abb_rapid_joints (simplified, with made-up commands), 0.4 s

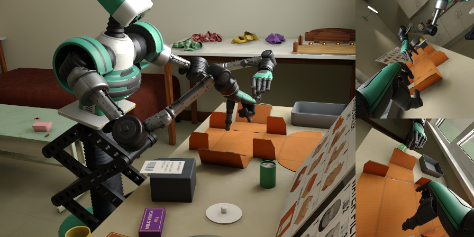R joints 62 20 -38 96 57 -85 -15, 567 -12 821, 0 0 -100, 47 88 0, 65, tips 15 -7 124, 15 101 125, 6 43 75, -10 40 66, -21 39 60. L joints 57 44 -22 71 112 -94 -77, 563 247 822, 0 -45 -89, -1 89 -45, 19, tips 17 -23 106, 17 -71 107, 6 -43 74, -10 -40 66, -21 -39 59. Torso joints 138. Base. Camera 912 -1264 1311, -39 85 -34, 92 40 -6
T_ROB_R: MoveAbsJ [62.5,19.6,-37.6,96.4,56.8,-84.8,-14.8], v10, fine, tool0;
T_ROB_R: g_MoveTo 64.7;
T_ROB_R: Set_thumb [15.1,-7.5,124.3];
T_ROB_R: Set_index [15.3,101.0,125.3];
T_ROB_R: Set_middle [6.1,43.4,74.7];
T_ROB_R: Set_ring [-9.7,40.1,66.2];
T_ROB_R: Set_little [-20.7,39.2,59.7];
T_ROB_L: MoveAbsJ [57.0,43.6,-21.5,70.9,111.8,-93.9,-77.5], v10, fine, tool0;
T_ROB_L: g_MoveTo 19.3;
T_ROB_L: Set_thumb [16.8,-23.0,106.4];
T_ROB_L: Set_index [16.8,-71.1,107.3];
T_ROB_L: Set_middle [6.0,-43.5,74.1];
T_ROB_L: Set_ring [-9.5,-40.0,66.3];
T_ROB_L: Set_little [-21.4,-39.3,59.4];
Set_torso [138.0];
Set_base [0.0,0.0,0.0];

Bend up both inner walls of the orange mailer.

T_ROB_R: MoveAbsJ [56.8,20.5,-39.3,94.7,54.3,-78.2,-18.1], v150, fine, tool0;
T_ROB_R: g_MoveTo 64.4;
T_ROB_R: Set_thumb [15.0,-7.6,125.0];
T_ROB_R: Set_index [15.4,101.0,125.5];
T_ROB_R: Set_middle [6.1,43.2,74.1];
T_ROB_R: Set_ring [-9.8,40.2,66.3];
T_ROB_R: Set_little [-20.4,39.3,59.7];
T_ROB_L: MoveAbsJ [54.7,41.6,-21.8,70.1,111.4,-92.5,-80.0], v80, fine, tool0;
T_ROB_L: g_MoveTo 19.5;
T_ROB_L: Set_thumb [16.4,-22.7,106.5];
T_ROB_L: Set_index [16.1,-71.1,107.6];
T_ROB_L: Set_middle [6.0,-43.5,73.8];
T_ROB_L: Set_ring [-9.6,-40.0,66.4];
T_ROB_L: Set_little [-21.1,-38.9,60.0];
